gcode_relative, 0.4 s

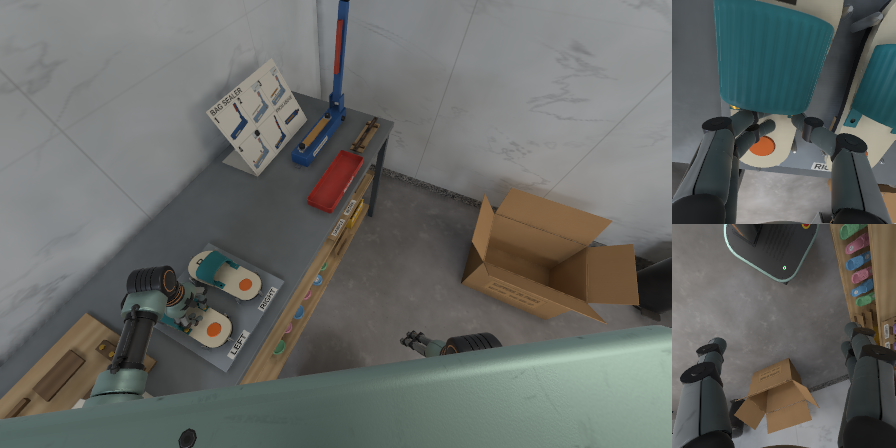R 164 -239 956, 6 0 -100, 85 53 5, 126, tips 0 -75 146, 12 74 147, -12 74 147. L 388 354 875, 2 0 -100, 90 -44 2, 17, tips 0 17 144, 12 -17 146, -12 -17 147. Base. Camera 118 -11 1679, 54 -7 -84, -13 -99 0

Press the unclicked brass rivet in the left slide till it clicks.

T1 G91 G1 X-0.7 Y-0.6 Z0.0 A0.1 B-0.1 C0.0 S126.1
T2 G91 G1 X-2.0 Y0.4 Z-6.9 A0.0 B0.0 C0.3 S18.6
T2 M100 (thumb) 0.0 1.0 0.9
